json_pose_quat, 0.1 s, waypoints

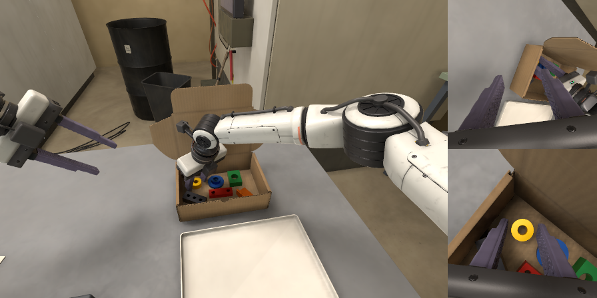R 614 -7 20, 29 17 -94, 50 -86 0, 46. L 561 199 207, 25 -56 -79, 49 -63 60, 60. Base. Head -10 40. Camera 154 -15 535, 76 -13 -64, -17 -98 0
{"right": {"position": [0.614, -0.007, 0.020], "rotation": [0.045, -0.951, -0.257, -0.166], "gripper": 0.046}, "left": {"position": [0.561, 0.199, 0.207], "rotation": [0.324, 0.902, 0.283, 0.036], "gripper": 0.060}, "base": [0.000, 0.000, 0.000], "head": [-0.175, 0.696]}

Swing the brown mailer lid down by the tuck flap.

{"right": {"position": [0.614, -0.007, 0.050], "rotation": [0.045, -0.951, -0.257, -0.165]}, "left": {"position": [0.579, 0.185, 0.217], "rotation": [0.366, 0.877, 0.312, -0.001], "gripper": 0.061}, "head": [-0.159, 0.679]}
